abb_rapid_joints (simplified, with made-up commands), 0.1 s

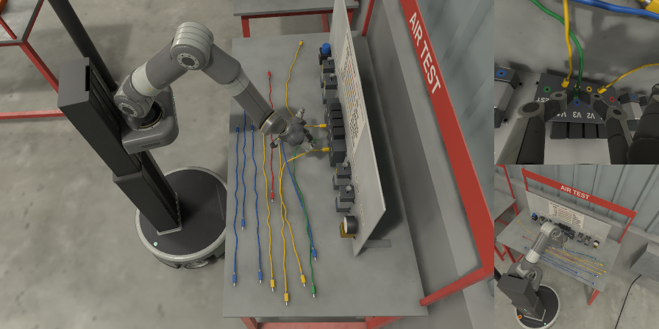R joints 29 39 8 118 126 21 107, 663 -157 118, 63 6 -78, -9 100 1, 6, tips 0 -17 176, 30 127 155, 0 13 178, -30 128 154. Torso joints 870. Base. Camera 343 -923 1368, 3 50 -87, 97 -21 -8
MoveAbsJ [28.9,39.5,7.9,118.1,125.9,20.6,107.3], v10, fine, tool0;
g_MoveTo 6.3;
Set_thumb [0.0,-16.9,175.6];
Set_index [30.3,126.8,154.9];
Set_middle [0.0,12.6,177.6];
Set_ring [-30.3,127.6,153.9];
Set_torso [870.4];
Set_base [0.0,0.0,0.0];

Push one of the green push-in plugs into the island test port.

MoveAbsJ [25.1,38.7,2.8,117.3,134.4,19.4,108.2], v300, fine, tool0;
g_MoveTo 0.0;
Set_thumb [0.0,14.2,159.2];
Set_index [30.3,126.5,155.2];
Set_middle [0.0,-32.5,148.1];
Set_ring [-30.3,128.1,154.4];
Set_base [0.2,0.0,0.0];
